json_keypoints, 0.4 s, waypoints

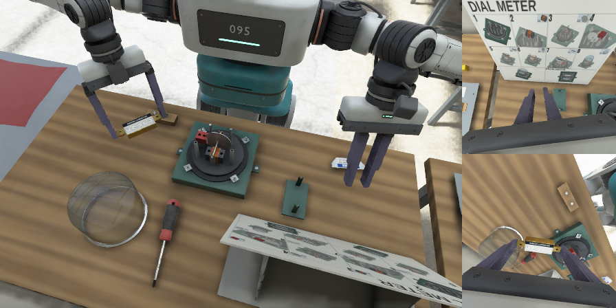R 362 -200 1039, 22 21 -95, -69 72 0, 114. L 422 302 1075, 38 6 -92, 16 -99 0, 22. Base. Camera 747 111 1586, -53 -11 -84, -22 97 1
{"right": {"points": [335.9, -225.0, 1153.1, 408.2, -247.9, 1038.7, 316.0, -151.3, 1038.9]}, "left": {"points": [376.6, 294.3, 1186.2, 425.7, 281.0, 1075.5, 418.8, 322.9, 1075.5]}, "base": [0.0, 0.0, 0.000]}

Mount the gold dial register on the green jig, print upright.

{"right": {"points": [318.6, -70.5, 1190.9, 374.6, -118.6, 1078.0, 336.5, -1.1, 1076.6]}, "left": {"points": [376.7, 295.1, 1185.7, 425.7, 281.6, 1075.0, 418.8, 323.5, 1075.0]}}
